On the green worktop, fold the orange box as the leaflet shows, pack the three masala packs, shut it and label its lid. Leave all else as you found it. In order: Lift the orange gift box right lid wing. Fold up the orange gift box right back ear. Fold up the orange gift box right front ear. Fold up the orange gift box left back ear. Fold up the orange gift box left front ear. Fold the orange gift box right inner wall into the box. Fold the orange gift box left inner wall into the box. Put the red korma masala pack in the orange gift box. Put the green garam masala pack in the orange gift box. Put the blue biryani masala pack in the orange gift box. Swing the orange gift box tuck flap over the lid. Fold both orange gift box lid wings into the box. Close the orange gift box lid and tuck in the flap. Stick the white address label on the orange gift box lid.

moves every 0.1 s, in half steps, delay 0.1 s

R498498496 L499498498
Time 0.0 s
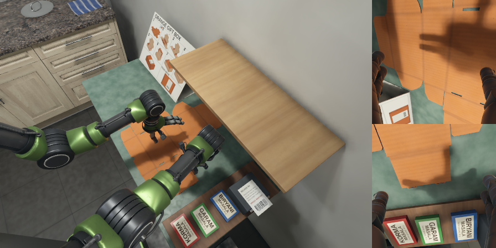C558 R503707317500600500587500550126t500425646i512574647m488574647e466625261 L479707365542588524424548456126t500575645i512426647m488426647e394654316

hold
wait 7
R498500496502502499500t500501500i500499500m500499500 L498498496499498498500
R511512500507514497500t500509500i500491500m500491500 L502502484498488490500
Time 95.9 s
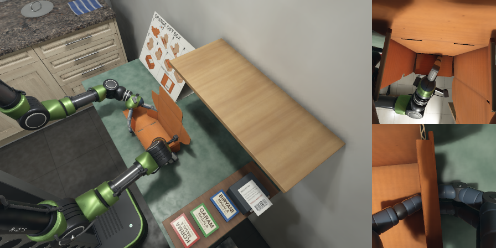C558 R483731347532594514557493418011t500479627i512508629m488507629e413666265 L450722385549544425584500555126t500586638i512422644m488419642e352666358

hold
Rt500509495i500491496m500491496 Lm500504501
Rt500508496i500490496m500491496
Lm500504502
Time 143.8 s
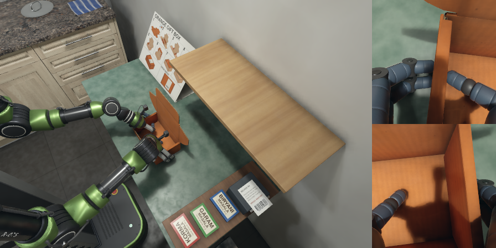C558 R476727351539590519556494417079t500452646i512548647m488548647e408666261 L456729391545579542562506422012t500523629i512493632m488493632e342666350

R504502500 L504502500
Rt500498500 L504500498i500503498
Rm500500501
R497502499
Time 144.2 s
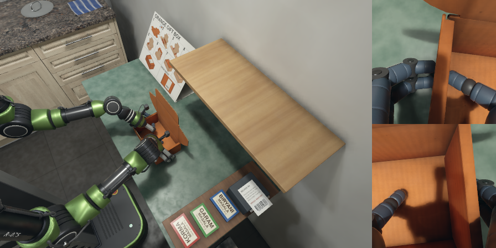C558 R477727351539590520556495417079t500451646i512548647m488548646e408666261 L456729391544580541562505422012t500523629i512494631m488494632e342666350

R497508499497500499500 L503500497504502494500
R497516497493500499500t500498499 L504496494506504489500
R496520495 L504494494507504486500
R496520495493500499500 L504496494506502489500
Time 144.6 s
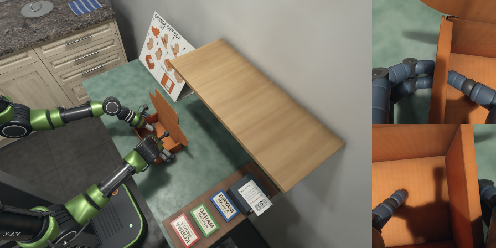C558 R477727352539590520556494417079t500452646i512548647m488548647e408666261 L456728391546579541562505422012t500523629i512494631m488494632e342666350

L502498495
Rm500499500
Rt500497501
Rt500496501
Rm500499499
Rt500496501
hold
Rt500495501
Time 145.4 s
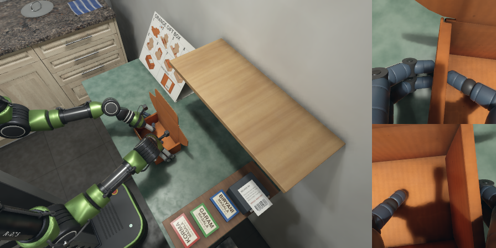C558 R477727352539590520556494417078t500452645i512548647m488548646e409666261 L457728391549576542562504421012t500523629i512493632m488493632e341666350

hold
Rm500500501
hold
Rm500500501
Rt500494501
hold
hold
hold
Rt500494500
hold
hold
R496520495t500493500
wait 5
Rt500493500
Rt500493499
Rm500500499
hold
hold
Rt500493500
Rt500491500i500502500m500501500
Rt500482499i500510500m500511501 Li500500498m500501498
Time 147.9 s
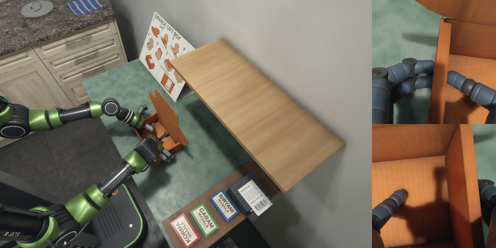C558 R477727351539590520555494417080t500451645i512548647m488548646e408666261 L457728391549576542562504421013t500523629i512493632m488493632e341666350

Rt500471497i500517500m500522500 Lt500500501i500493499m500493499
Rt500467496i500517500m500524499 Li500488499m500487499
Rt500471495i500513500m500513500 Li500488499m500488498
Rt500482495i500509500m500504500 Lt500499500
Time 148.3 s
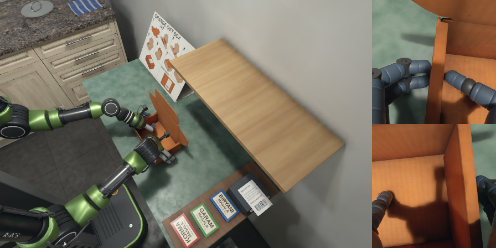C558 R477727351539590520555494417125t500425644i512565647m488570646e408666261 L457728390549576542561504421021t500523629i512485631m488485631e341666350

Rt500493498
Rt500501501i500501499
Rt500512506i500496501m500496502
Rt500516507i500494501m500495502
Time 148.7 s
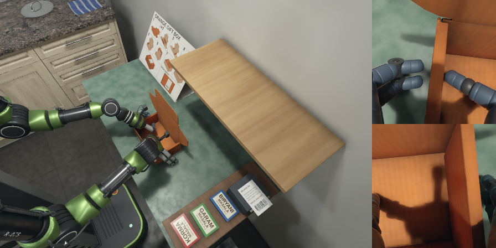C558 R477728351539590518556493417126t500415641i512571647m488572646e409666261 L457728390549576542561504421026t500522629i512479630m488479630e340666349

hold
Rt500514506
R498510496
R498492496 L497482497
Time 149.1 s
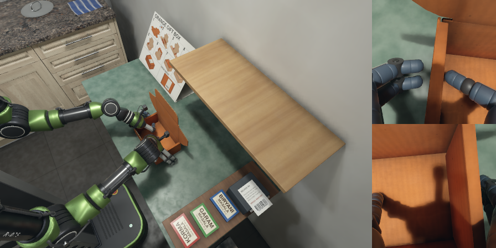C558 R477728351538590520556494418126t500419643i512566648m488570647e409666261 L457728391549576542561504421026t500522629i512479630m488479630e340666349

R498466496t500512505 L491458495
R497430497m500497501 L487424490
R493398494497502497500t500500499i500506499m500503499 L482404488
R497404467503508503500 L479416496
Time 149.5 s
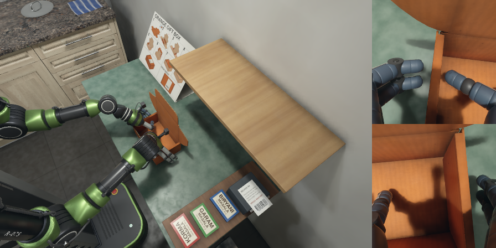C558 R477720351539590518556492418119t500431648i512565648m488567648e408666261 L456719390550575543561504421026t500522629i512479630m488479630e338666349

R508432436512514508500 L481446510501498497500
R522458404518520512500 L481474523501498497500
R532470385520522511500 L483484527502498495500
R536480374515520509500 L482488529503500497500
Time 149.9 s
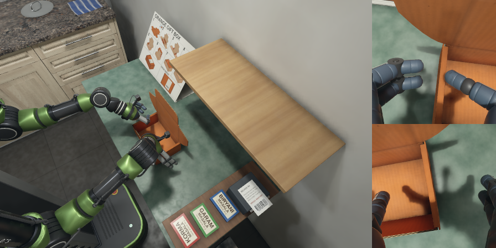C558 R478708339536591521549501413126t500428646i512571647m488571647e403666256 L452710392551575543562504422026t500522629i512479630m488479630e334665347

R536490370509516505500 L479490528
R535500368 L478496529504502500500
R535506366501502497500 L476500530505502502500
R533514367497494493500 L476504530508504503500
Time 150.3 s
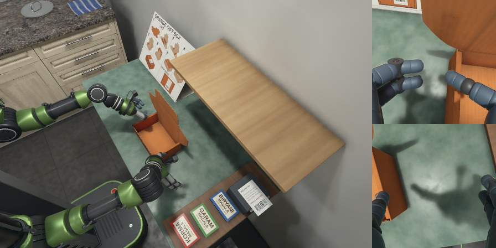C558 R485707316535591524541508409126t500428645i512571647m488571647e394665254 L449709397552573544561504421026t500522629i512479630m488479630e334665345

R535516366495490487500 L478504529508504503500
R535520366491488484500 L479506526
R533522367490488482500 L480506524502500504500
R532522376492486482500 L481506523496498502500
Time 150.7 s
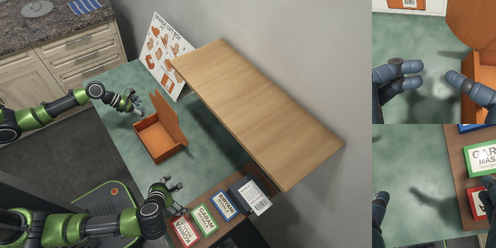C558 R492709293540588524547503412126t500428645i512571647m488571647e391665259 L445709402551572546560508420026t500522629i512479630m488479630e334665344

R528520386495484483500 L484506520494498500500
R524516403503486486500 L484506518494496500500
R520512420509486490500 L485506517494496500500
R515508448508490494500 L488504514
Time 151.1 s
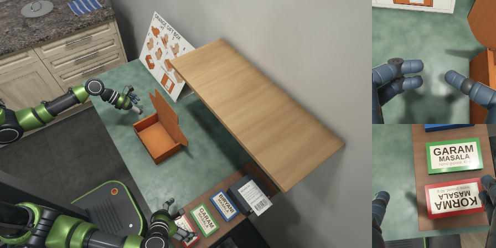C558 R497713274547584528555498416126t500428645i512571647m488571647e395665263 L442711406550574544561506421026t500522629i512479630m488479630e335665343

R506504474 L492502508497498499500
R501500491
hold
L497500499
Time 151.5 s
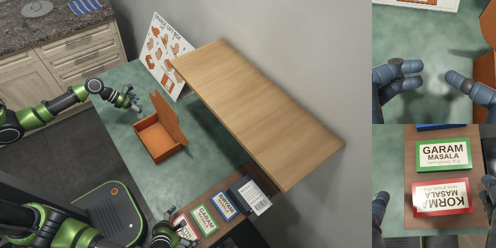C558 R499713269547582532557499418126t500428645i512571647m488571647e400666263 L442711407550575543562504421026t500522629i512479630m488479630e335665343

hold
R498492501e498492501 L499492498e500492500
R498476501e498476501 L497476499e500476500
R497458499e498460501 L497458499e500460500
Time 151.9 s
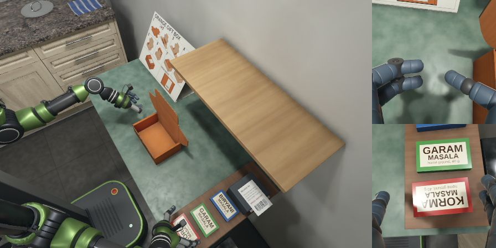C558 R499713269547582532557499418126t500428645i512571647m488571647e400666263 L442711407550575544562504421026t500522629i512479630m488479630e335665343

R497448499e498450501 L497446499e500452500
R497448499e498448501 L497446499e501450502
R497456499e500454500 L497456499e501454502
Re500470500 L497474499e501470502
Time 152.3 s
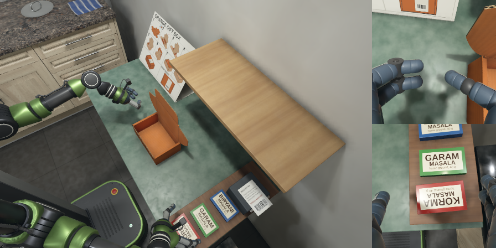C558 R499704269547582532557499418126t500428645i512571647m488571647e400658263 L441702407550575544562505421026t500522629i512479630m488479630e335657343

hold
R500496500
hold
hold
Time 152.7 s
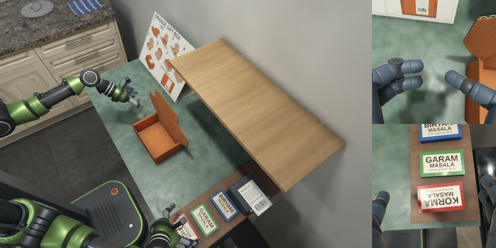C558 R499702269547582532557499418126t500428645i512571647m488571647e400654263 L441700407550575544562504421026t500522629i512479630m488479630e335654343

R497498499
hold
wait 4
R500524500496502506500
R501548502489504515500
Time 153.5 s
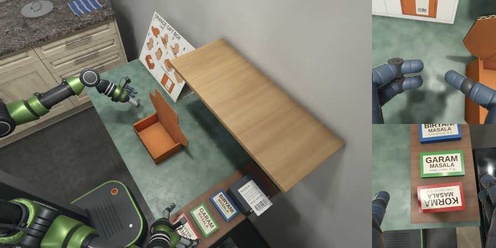C558 R499702269547582532557499418126t500428645i512571647m488571647e400654263 L441700407550575544562505421026t500522629i512479630m488479630e335654343

R503568501485506521500
R505572502484506524500
R503568501483500520500
R503560501484494513500
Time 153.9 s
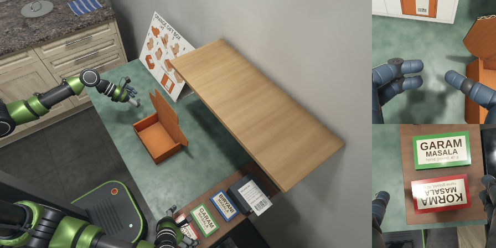C558 R499712269538589524555499417126t500428645i512571647m488571647e404655261 L441700407550575544562504421026t500522629i512479630m488479630e335654343

R501538502488492507500
hold
hold
hold
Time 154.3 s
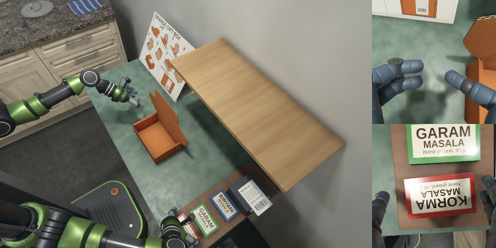C558 R500720269532593518558496419126t500428645i512571647m488571647e408655260 L442700407550575544562505421026t500522629i512479630m488479630e335654343

R498502494
R498508490
R498518490
R498528494
R499522498
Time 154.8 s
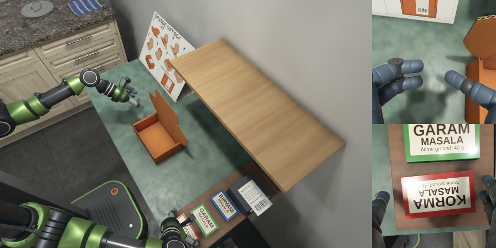C558 R500721269532593518558496419126t500428645i512571647m488571647e409655260 L441700407550575544562504421026t500522629i512479630m488479630e335654343

R497512499
hold
hold
hold
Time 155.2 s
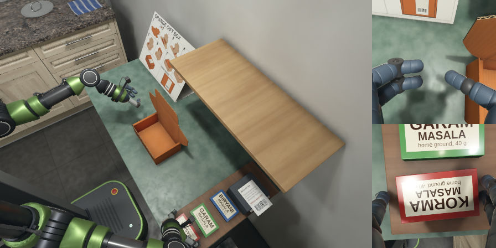C558 R500725268532593518558496419126t500428645i512571647m488571647e409655260 L441700407550575544562505421026t500522629i512479630m488479630e335654343

Rt500504500i500497500m500497500
Rt500512500i500489500m500489500
Rt500512500i500489500
Rt500510499i500490499m500490499
Rt500505502i500498501m500497501
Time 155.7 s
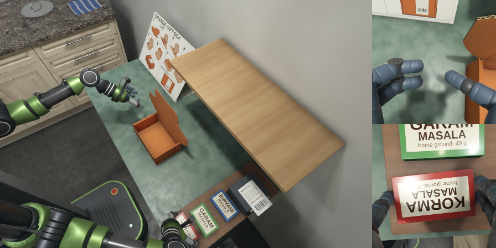C558 R500725268532593518558496419109t500436645i512561647m488563647e409655260 L441700407550575544562505421026t500522629i512479630m488479630e335654343

Rt500512503i500495502m500493502
Rt500517504i500491503m500491503
Rt500516502i500490502m500490502
Rt500518501i500489501m500489501
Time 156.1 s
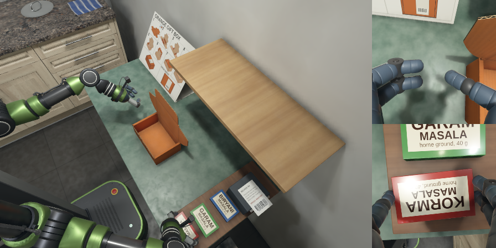C558 R499725268532593518558496419106t500438646i512560648m488561647e409655260 L441700407550575544562504421026t500522629i512479630m488479630e335654343

Rm500489501
hold
R500492496t500517502
R500478496 L499498498
R500452496
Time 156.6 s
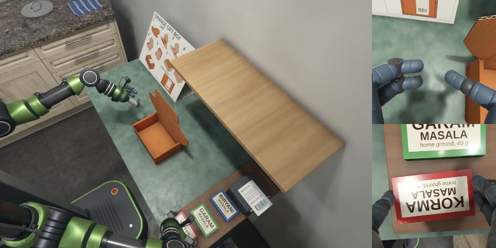C558 R499724268532593518558496419103t500439646i512559648m488561647e409655260 L441700407550575543562504421026t500522629i512479630m488479630e335654343

R497436499m500487502
R496448502t500515501i500495500m500480502
R496472502
hold
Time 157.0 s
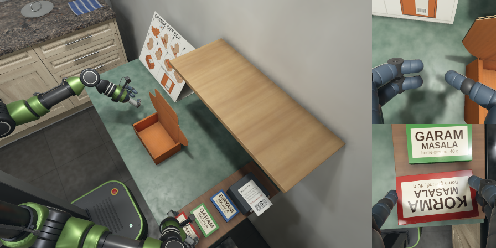C558 R500716268532593518558496419099t500442646i512554648m488563647e407655260 L442700407550575544562505421026t500522629i512479630m488479630e335654343

hold
R499498498
R495496504
R483488537494504502500
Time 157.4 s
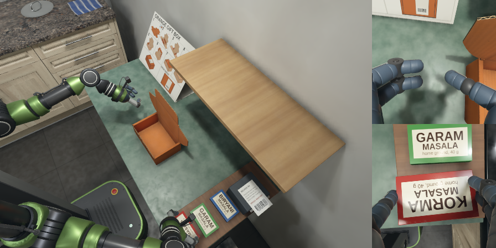C558 R500715268532593518558496419099t500442646i512554648m488563647e408655260 L442700407550575544562505421026t500522629i512479630m488479630e335654343

R467478577489506505500
R456472606487508505500
R449468617487508505500
R450468619489506505500
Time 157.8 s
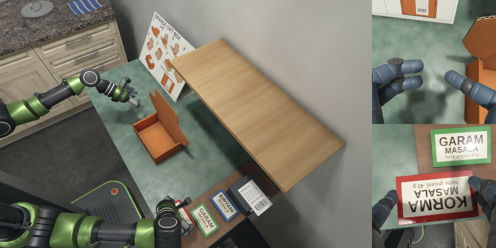C558 R494712281530595511555492417099t500442646i512554648m488563647e402654260 L442700407550575544562505422026t500522629i512479630m488479630e335654343

R450468619488504503500
R450470619491502499500
R452470618492498497500
R452474618493494494500
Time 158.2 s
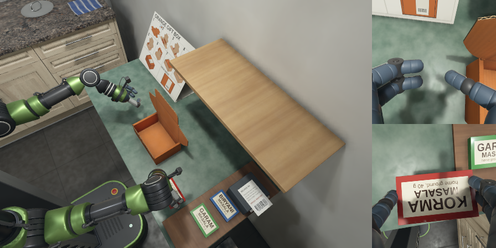C558 R486707302529596502553486416099t500442646i512554648m488563647e398654257 L442700407550575544562505422026t500522629i512479630m488479630e335654343

R451476621494492492500
R451480621496490491500
R452484622499488492500
R454492622503488492500
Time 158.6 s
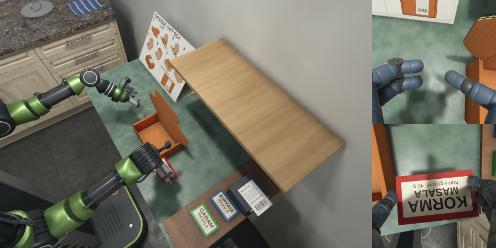C558 R477703323533594500556480420099t500442646i512554648m488563647e401654255 L442700407550575544562505422026t500522629i512479630m488479630e335654343

R454498622506490493500
R453508620509494496500
R454516617515500500500
R459534608519508505500
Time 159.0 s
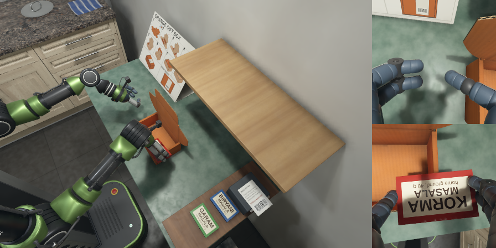C558 R469703345537593504559480422099t500442646i512554648m488563647e407655259 L442700407550575544562505422026t500522629i512479630m488479630e335654343

R466550599524514510500
R479568578522514510500m500479502
R488580555519510509500
R498578531515504505500
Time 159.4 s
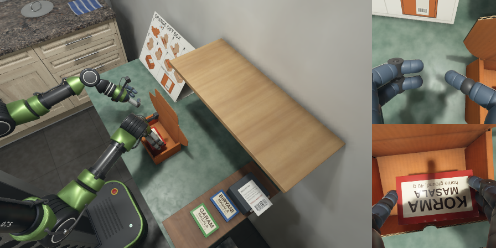C558 R464712362533594512554492416099t500442646i512554648m488563647e411654265 L441700407550575544562504422026t500522629i512479630m488479630e335654343

R502572514509498501500
R502558506504494498500
R501546502501492497500
R500528500
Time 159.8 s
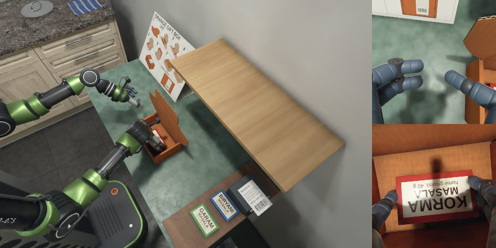C558 R464725365532593517555496416099t500442646i512554648m488563647e412654268 L441700407550575544562504421026t500522629i512479630m488479630e335654343

hold
R498508496
hold
hold
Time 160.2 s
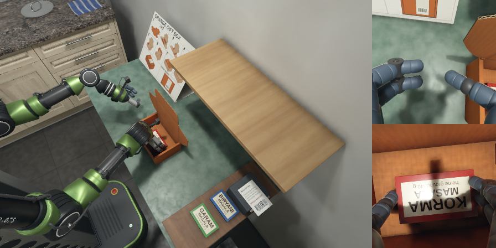C558 R464727365533593517556495417099t500442646i512555647m488563647e413654269 L441700407550575544562504421026t500522629i512479630m488479630e335654343

R500500500500500500500
hold
hold
hold
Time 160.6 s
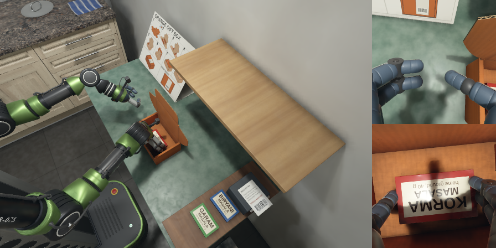C558 R464726366534593516556494417099t500442646i512555647m488563647e413654269 L441700407550575544562504421026t500522629i512479630m488479630e335654343

R499498498500500500500
hold
hold
hold
R499498498500500500500
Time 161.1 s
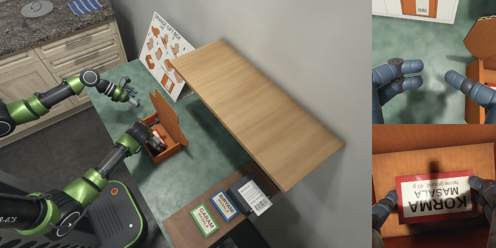C558 R464726366534592516556494417099t500442646i512554647m488563647e413654269 L441700407550575544562504421026t500522629i512479630m488479630e335654343

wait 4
Rt500508501i500497501m500488502
Rt500501500i500499500m500499500
Rt500499500i500502500m500501500
Rt500498500i500503500m500502500
